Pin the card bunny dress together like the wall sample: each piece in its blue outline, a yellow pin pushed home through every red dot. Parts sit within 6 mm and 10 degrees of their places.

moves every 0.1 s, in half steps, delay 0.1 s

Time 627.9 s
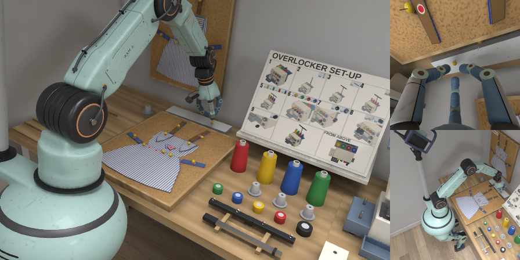C530 R527656559523596514491488599021t500481646i516509646m484510646e476542492

R505502504498532516500
R506504502498532516500
R506504502498532516500
R503504502496532515500
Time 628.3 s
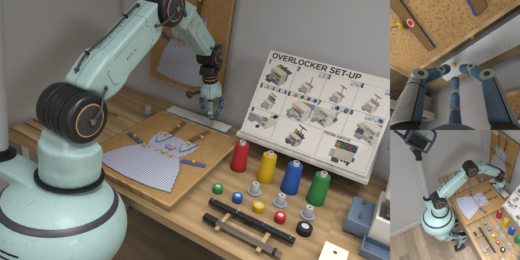C530 R528656559514599509517489598021t500481646i516509646m484510646e479547494

R503502502497532513500
R505504504496532512500
R506502502495532514500
R504504501494526511500
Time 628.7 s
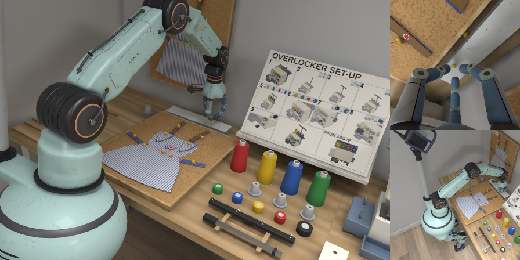C530 R528657560505600503541495591021t500481646i516509646m484510646e482553496

R502502501497520508500
R499502502499512504500
R500500500
hold
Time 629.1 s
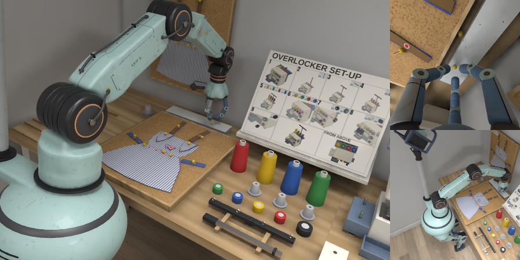C530 R529658560500600501552499585021t500481646i516509646m484510646e483555497

hold
hold
R502510501t500501499i498499499m501499499
R502522501498498499500t500504498i493497497m506496497
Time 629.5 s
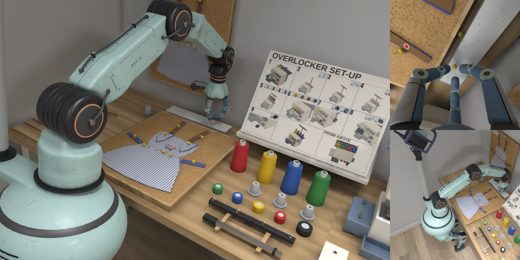C530 R529658560500600501552499585021t500481646i516509646m484510646e483556497

R502528501t500501500i498499499m501499500
R502526501t500503499i496498498m504498498
R502514501t500505498i494496497m506497497
R500504500t500505498m506496497
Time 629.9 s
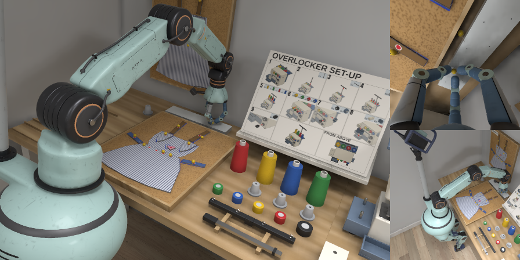C530 R529663560500600500552500586011t500485644i511506644m489507644e484559498

hold
Rt500496502i504503503m495502503
R500500500499500502500t500499501i501501501m498501501
Rm500500501
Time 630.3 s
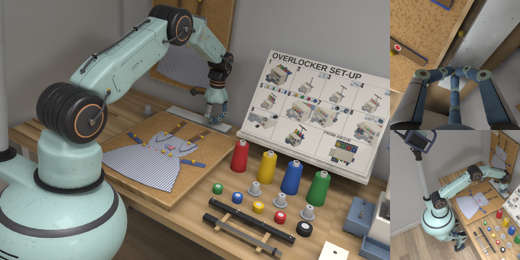C530 R529663560500600500552500586009t500486645i509505644m489506644e484559498

Rt500497502i505503503m496502503
R500500500t500497502i506503503
hold
hold
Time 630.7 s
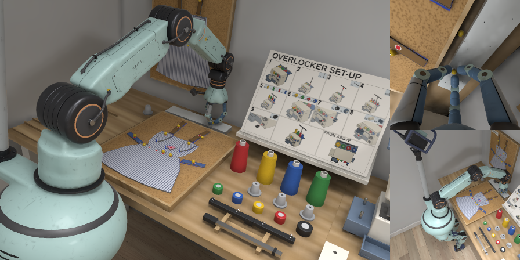C530 R529663560500600500552500586016t500483646i514508646m486508647e484559498

Rm499501500
hold
hold
R500502500
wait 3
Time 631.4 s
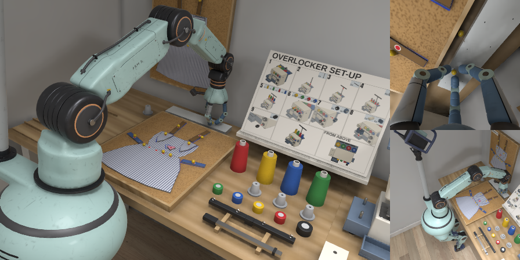C530 R529663560500600500552500586018t500483647i515508647m485508647e484559498

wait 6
R500498500
hold
hold
hold
Rt500505500i496498500m504498500
hold
Rt500505500i495498500m505497500
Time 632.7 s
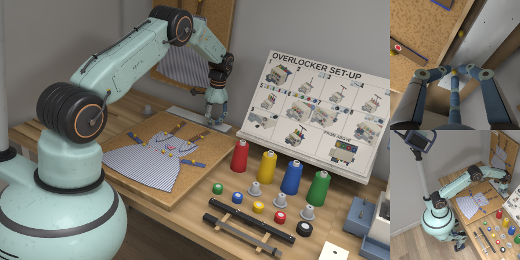C530 R529663560500600500552500586015t500485647i513508647m486508647e484559498

Rt500505500i495497500m505497500
Rt500505500i495497500m505497500
Rt500500499i497498500m500500499
Rt500503498i495497497m505497497
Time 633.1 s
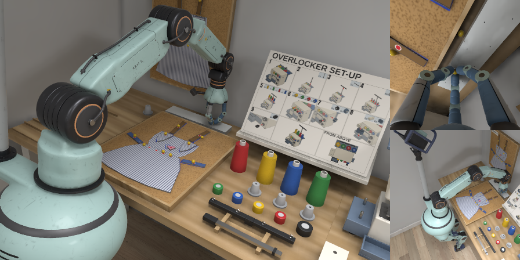C530 R529663560500600500552500586006t500489648i510506648m490506648e484559498

Rt500506496i492495494m509495494
Rt500505498i495497497m507496497
Ri496498497
hold
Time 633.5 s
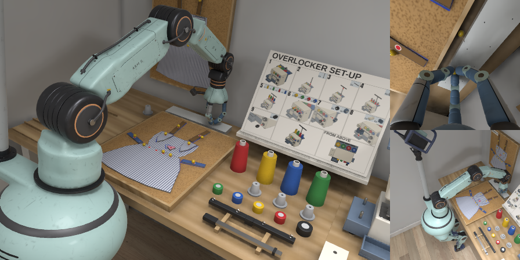C530 R529663560500600500552500586005t500489646i509505647m490506647e484559498

hold
R500498500m505496497
R500494500
R500488500
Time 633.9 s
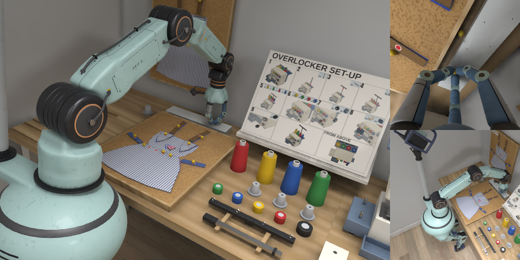C530 R529663560500600500552500586005t500489647i509505646m490506647e484559498

R500482500
R500476500
R500474500
R500480500
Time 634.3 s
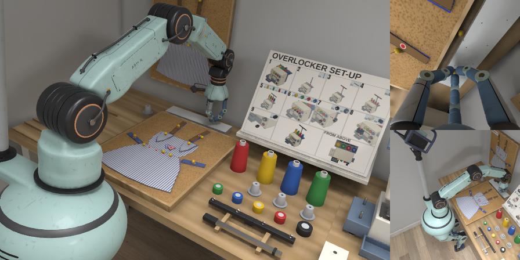C530 R529658560500600500552500586005t500489647i509505646m490506647e483556497

R500490500
hold
Rm506496496
hold
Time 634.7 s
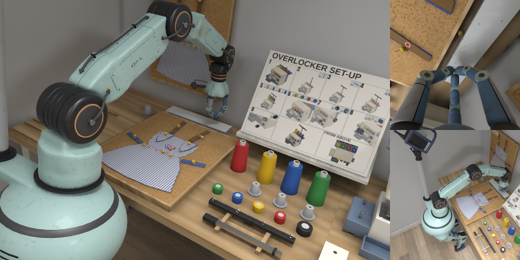C530 R529656560500600500552500586005t500489647i509505646m490506647e483556497

Ri495498498
R498498499t500505497m506495496
R487488485
R472480468
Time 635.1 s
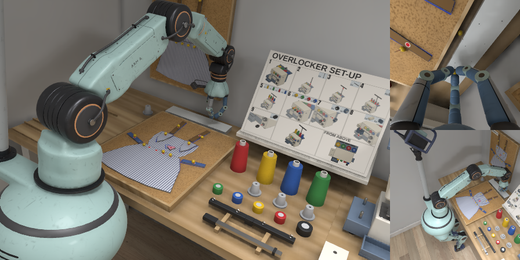C530 R529656560500600500552500586005t500490646i509505646m490505646e483554496

R453482449500500497500
R438494432
R431500426500500497500i495497497m507495496
R430500423500500497500t500506498i494497497m508495496
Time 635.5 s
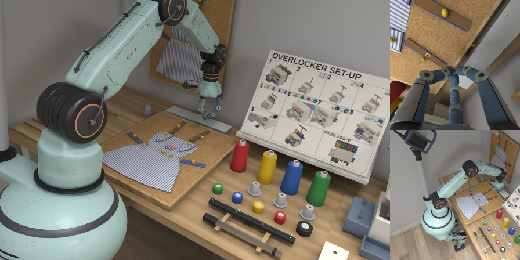C530 R518654547502600500552499586005t500490646i508505646m490505646e475538489

R430500423498500496500
R430500423
R432502425498500499500t500506497
R430502423498500499500
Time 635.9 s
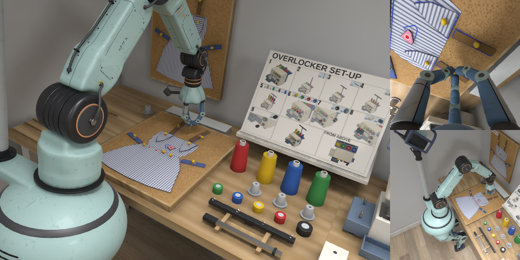C530 R503654531504600500551497586005t500490647i508505646m490505647e467526480

R430500423497502498500
R430500423498502496500
R432502425
R435502430498500499500
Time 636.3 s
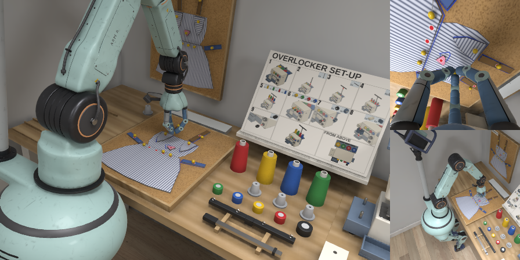C530 R488654514507600500552496585005t500490646i508505646m490506647e459518472

R450500444498500499500
R465500460498500499500
R481500478
R494500495
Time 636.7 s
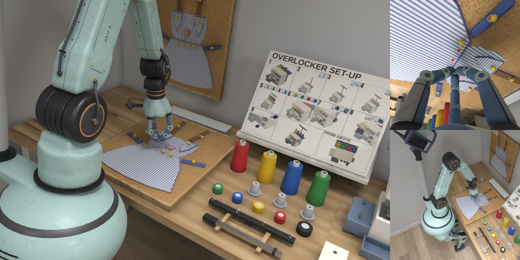C530 R478654503509600499552496585005t500490646i508505646m490506647e455514467

hold
hold
hold
R499510502
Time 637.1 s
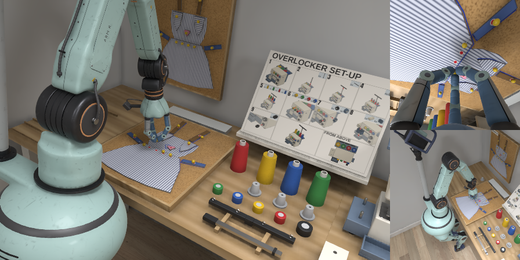C530 R478654503508600499552496585005t500490646i508505646m490506647e455514467

R498518503
R499518502
R500514500
R500510500
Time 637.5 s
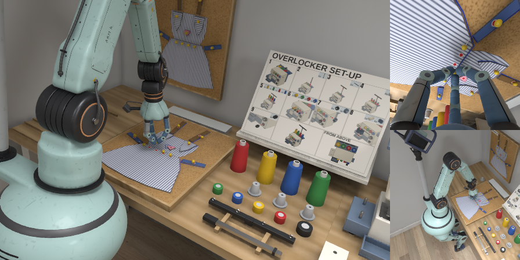C530 R477657503508600499552497585005t500490646i508505646m490506647e456516470

hold
R500502500
hold
hold
hold
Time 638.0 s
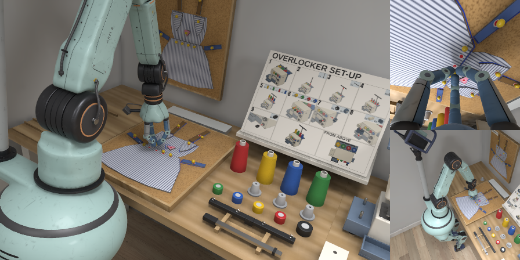C530 R477658503508600499552496585005t500490646i508505646m490506647e457517471

hold
Ri495497497m508494495
hold
R500502500
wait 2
R500502500
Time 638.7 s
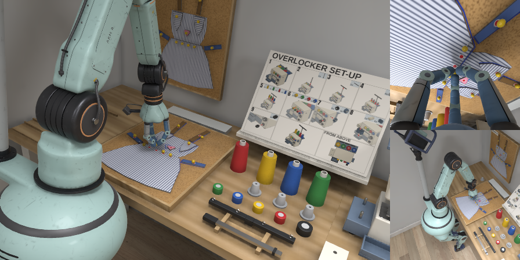C530 R477659503508600499552496585005t500490646i509505646m490505647e457517471

hold
R500500500
hold
hold
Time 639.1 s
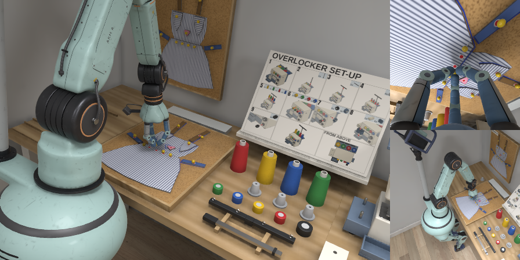C530 R477659503508600499552496585005t500490646i509505646m491505646e457517471

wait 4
Rt499512493i486493492m515489490
Rt499521487i476486482m526484479
Rt499526482i469483474m532480471
Rt499526482m532481471
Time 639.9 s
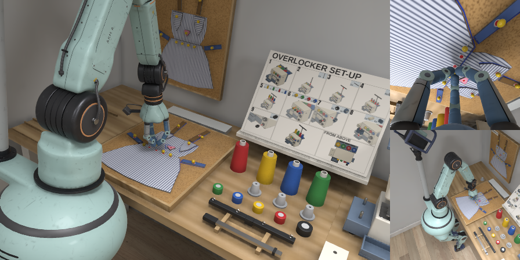C530 R477659504508600499552496585000t500494644i505504645m494502644e457517471

Rt500522485i472483474m528485474
Rt500518488i477485479m523488480
Rt500499503i505501503m496503503
hold
R500504500t500499502m497503502
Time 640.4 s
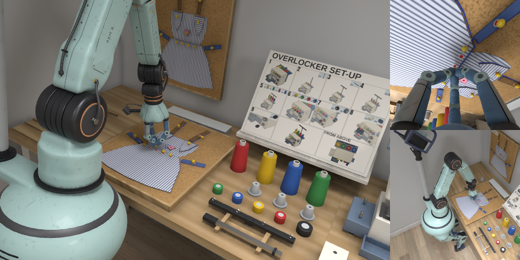C530 R477659503508600499552496585001t500493646i507506646m492504646e457517471

R500506500t500503497i494495496m506497496
R500510500500498503500m507496496
R500510500t500502498m506496497
Rt500502499i495496497
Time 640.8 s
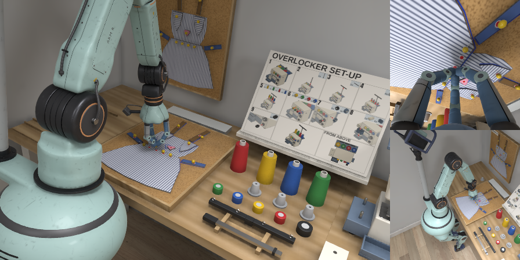C530 R477660503507600499551497586000t500494645i506505646m493504645e458518472

R500504500
R500500500
hold
Rt500503499
Ri494496497
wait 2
R500504500t500498501i502500501m498502501
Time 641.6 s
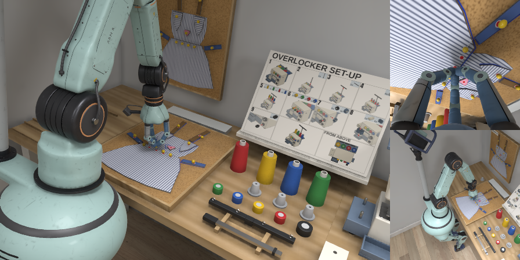C530 R477660503507600499551497586000t500493645i506504646m493504645e458518472

R500506500t500502499i496497498m503499498
R500508500t500503498i494496496m505497497
R500510500500500503500t500504498i494496496
R500510500
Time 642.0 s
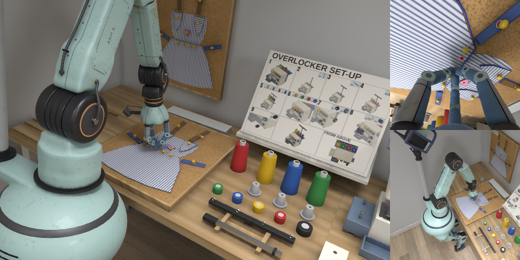C530 R477661503506600499551497586000t500493645i506504646m493504645e458518473

R500512500
R498512499500502503500
R500512500
R500512500
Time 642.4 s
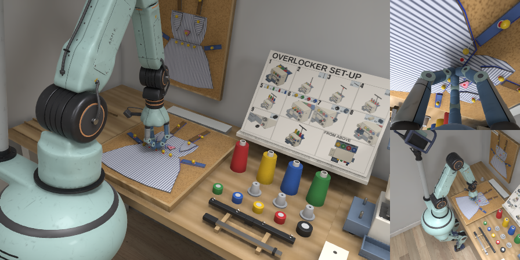C530 R477662503505600500552498585000t500493645i506504646m493504645e459519474

R498512499500500503500
R498512499
hold
R498514499
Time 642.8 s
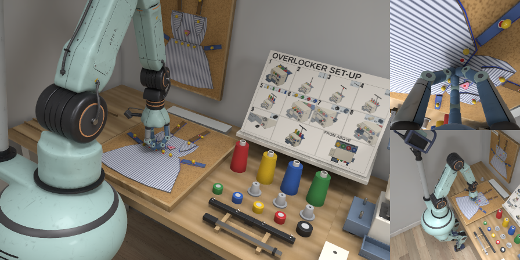C530 R477663503504600500552498586000t500494645i506505645m492504645e460519474

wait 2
R491496505499500502500
R481482511499494502500
R467484517499472502500
R454492520499450504500m507497497
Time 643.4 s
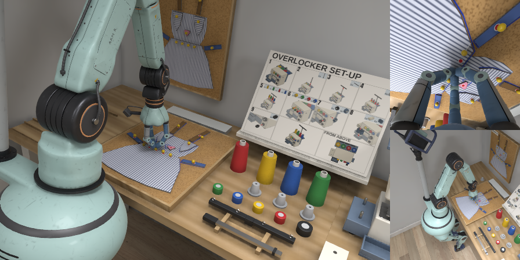C530 R475660505504600500548499588000t500493645i506504645m492504646e457518473

R453498522498440506500t500504498i494495496m507497496
R472500514499460504500t500505498i493495496m508496496
R491500505
hold
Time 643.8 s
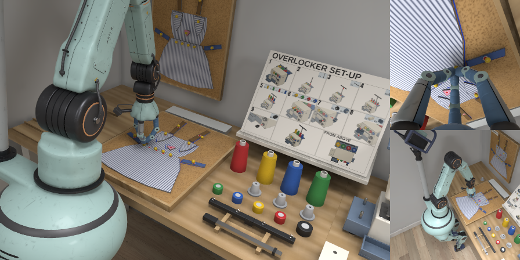C530 R467660508501600499516500599000t500494645i506504645m493504646e455518474

R500500500500500500500t500503498i495496497m506497497
R493500502500490500500t500501500i498498499m503499499
R485500506500478500500
R480498510500468503500
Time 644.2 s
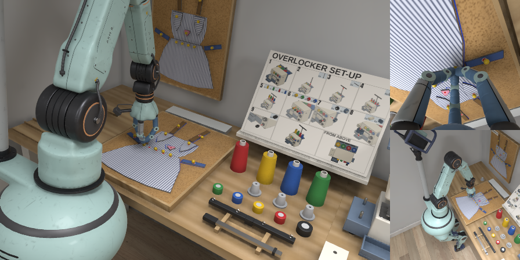C530 R466660509501600500511500599000t500493646i506504646m492504646e454518474

R477498510500462503500t500502499
R484496508500454503500t500500499i499498499m502499498
R496496502502444501500t500495500i503501500m498502499
R507496498500438500500t500491500i508504500m494504500
